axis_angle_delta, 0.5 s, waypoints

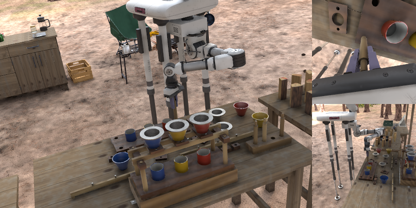R 391 -298 126, 1 0 -100, 31 -95 0, 19. Base. Camera 1856 -1211 1010, -79 43 -45, 52 84 -12

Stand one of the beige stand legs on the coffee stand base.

position: 0.0 0.0 -1.3; rotation: -0.71 0.71 -0.01 1.0; gripper: 1.0
base: 0.0 0.0 0.0
